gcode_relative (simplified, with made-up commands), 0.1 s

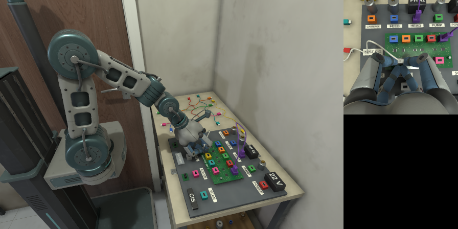R 495 -110 43, 50 -2 -86, -63 -69 -35, 10, tips 0 -20 156, 19 0 155, 0 9 151, -10 0 151. Base. Camera 295 -598 562, 14 82 -56, 98 -20 -5

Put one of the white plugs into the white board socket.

G91 G1 X0.9 Y0.3 Z1.3 A0.0 B0.0 C-2.3 S0.0
M100 (index) 1.7 0.0 0.9
M100 (middle) 0.0 1.1 1.0
M100 (ring) -1.1 0.0 1.0
